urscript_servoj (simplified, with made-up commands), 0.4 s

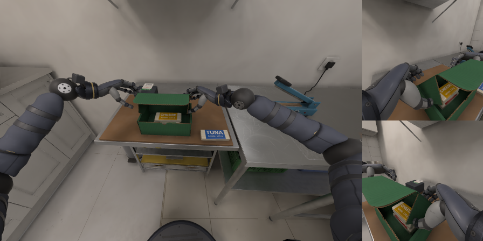R joints 68 51 -64 110 70 -33 52, 576 -60 944, 9 71 -69, 90 23 36, 62, tips 15 8 124, 21 85 125, 4 85 125, -13 85 121, -27 84 111. L joints 56 51 -37 95 101 -53 11, 598 171 968, 0 -70 -71, -87 35 -34, 67, tips 16 -6 124, 21 -88 125, 4 -88 125, -12 -88 122, -27 -88 110. Torso joints 542. Base. Head -3 43. Camera 133 -5 1258, 73 -4 -68, -6 -100 0
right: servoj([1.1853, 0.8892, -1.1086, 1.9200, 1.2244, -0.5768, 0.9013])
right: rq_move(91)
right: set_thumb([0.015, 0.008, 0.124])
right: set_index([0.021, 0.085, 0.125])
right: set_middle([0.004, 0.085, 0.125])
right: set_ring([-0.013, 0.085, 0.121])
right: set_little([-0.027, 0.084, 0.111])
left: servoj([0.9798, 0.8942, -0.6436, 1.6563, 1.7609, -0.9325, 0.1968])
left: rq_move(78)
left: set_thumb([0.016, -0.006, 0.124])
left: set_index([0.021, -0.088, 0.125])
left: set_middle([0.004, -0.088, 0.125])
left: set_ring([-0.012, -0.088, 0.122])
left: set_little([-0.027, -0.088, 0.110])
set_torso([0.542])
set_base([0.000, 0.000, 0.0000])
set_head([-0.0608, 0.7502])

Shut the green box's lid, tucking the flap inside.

right: servoj([1.1861, 0.8868, -1.1114, 1.9145, 1.2327, -0.5822, 0.9000])
right: rq_move(132)
right: set_thumb([0.017, 0.011, 0.125])
right: set_index([0.021, 0.082, 0.125])
right: set_middle([0.004, 0.082, 0.125])
right: set_ring([-0.013, 0.084, 0.122])
right: set_little([-0.028, 0.087, 0.109])
left: servoj([1.2013, 0.9597, -0.7056, 1.8856, 1.4732, -1.0433, 0.6899])
left: rq_move(82)
left: set_thumb([0.015, -0.007, 0.124])
left: set_index([0.021, -0.087, 0.125])
left: set_middle([0.004, -0.087, 0.125])
left: set_ring([-0.012, -0.087, 0.122])
left: set_little([-0.027, -0.089, 0.110])
set_base([0.000, 0.000, 0.0005])
